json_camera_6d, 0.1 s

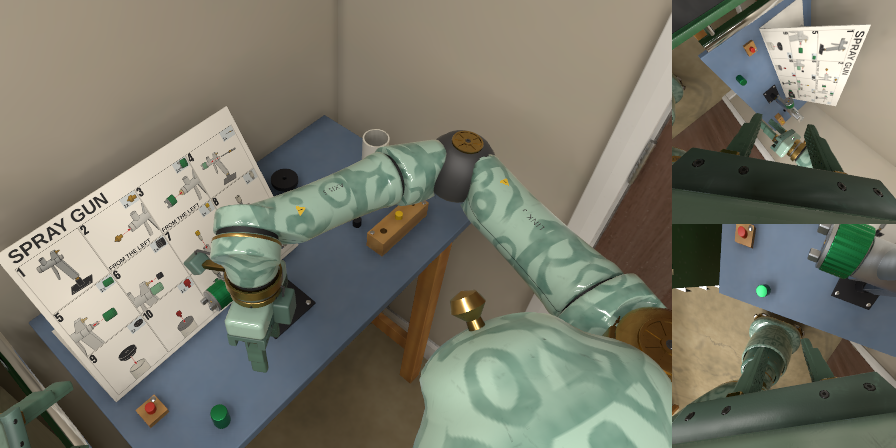R -96 168 796, 2 73 68, 19 -67 71, 48. L -272 201 584, 17 -18 97, -19 -97 -15, 60. Base. Camera 905, 0 -63 -78
{"right": {"position": [-0.096, 0.168, 0.796], "rotation": [-0.981, -0.119, 0.152, 0.193, -0.674, 0.714], "gripper": 0.048}, "left": {"position": [-0.272, 0.201, 0.584], "rotation": [-0.967, 0.155, 0.201, -0.186, -0.972, -0.147], "gripper": 0.060}, "base": [0.000, 0.000, 0.000]}

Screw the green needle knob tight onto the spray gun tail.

{"right": {"position": [-0.136, 0.205, 0.811], "rotation": [-1.000, 0.005, 0.006, 0.000, -0.763, 0.646], "gripper": 0.048}, "left": {"position": [-0.272, 0.201, 0.583], "rotation": [-0.967, 0.155, 0.202, -0.186, -0.971, -0.148], "gripper": 0.060}, "base": [0.000, 0.000, 0.001]}
